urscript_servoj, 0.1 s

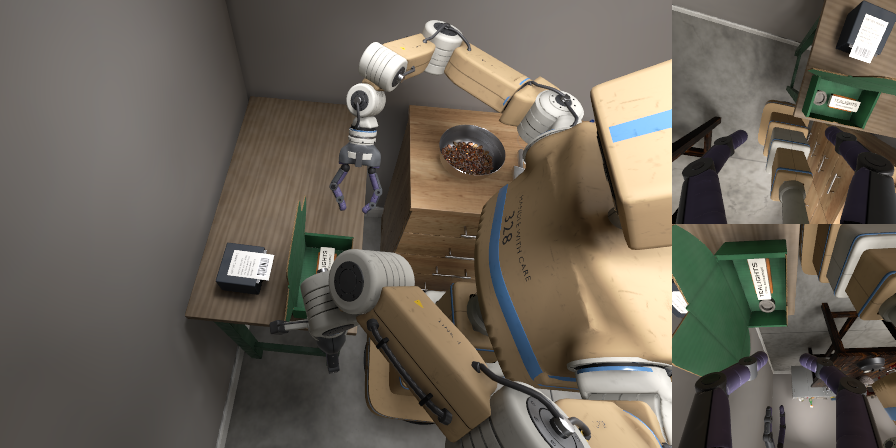R joints 92 45 -77 102 -69 23 -21, 404 -147 1144, 0 62 -79, -100 7 5, 36, tips 0 -27 146, 0 26 146. L joints 129 11 -120 82 -70 40 -95, 439 160 1186, 2 -6 -100, 27 -96 6, 91, tips 0 56 146, 0 -51 147. Torso joints 617. Base. Camera 430 305 1856, 2 -49 -87, -100 -9 3
servoj([1.6051, 0.7892, -1.3515, 1.7802, -1.2088, 0.4004, -0.3608]) # right
rq_move(181) # right
set_thumb([0.000, -0.027, 0.146]) # right
set_index([0.000, 0.026, 0.146]) # right
servoj([2.2442, 0.2001, -2.0965, 1.4392, -1.2199, 0.6944, -1.6563]) # left
rq_move(72) # left
set_thumb([0.000, 0.056, 0.146]) # left
set_index([0.000, -0.051, 0.147]) # left
set_torso([0.617])
set_base([0.000, 0.000, 0.0000])

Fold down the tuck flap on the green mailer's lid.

servoj([1.6078, 0.7571, -1.3551, 1.6548, -1.2007, 0.4712, -0.4239]) # right
rq_move(176) # right
set_thumb([0.000, -0.028, 0.146]) # right
set_index([0.000, 0.027, 0.147]) # right
servoj([2.1832, 0.2337, -2.0521, 1.4514, -1.2018, 0.6210, -1.4729]) # left
rq_move(107) # left
set_thumb([0.000, 0.049, 0.146]) # left
set_index([0.000, -0.039, 0.147]) # left
set_base([0.000, 0.000, -0.0001])
